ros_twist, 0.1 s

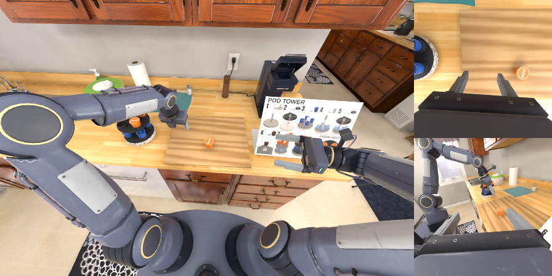R 332 -217 1163, 26 95 -18, 96 -28 -7, 110. L 508 179 1058, 29 -3 -95, -9 -100 0, 66. Base. Camera 48 5 1547, 63 5 -77, 8 -100 0

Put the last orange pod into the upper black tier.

right_twist: {linear: {x: 0.000, y: 0.000, z: 0.000}, angular: {x: 0.00, y: 0.00, z: 0.00}}
right_gripper: {position: 0.110}
left_twist: {linear: {x: -0.016, y: -0.226, z: -0.095}, angular: {x: 0.02, y: 0.01, z: -0.48}}
left_gripper: {position: 0.066}
cmd_vel: {linear: {x: 0.000, y: 0.000}, angular: {z: 0.00}}
